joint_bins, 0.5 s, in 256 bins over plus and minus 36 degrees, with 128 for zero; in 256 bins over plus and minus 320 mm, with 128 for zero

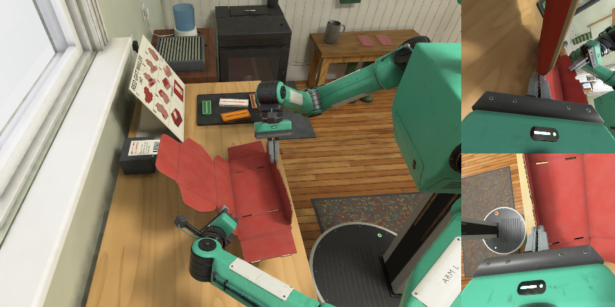R joints 43 21 -38 112 74 -101 147, 521 -30 120, -11 53 -84, 99 15 -3, 3. L joints 66 46 -76 77 141 -65 143, 668 167 102, -9 -91 -41, -66 -25 71, 3. Torso joints 660. Base. Camera 604 674 836, 6 -71 -70, -100 -7 -1

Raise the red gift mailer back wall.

126 124 117 132 111 128 144 0 115 132 140 139 116 139 63 1 128 128 128 128
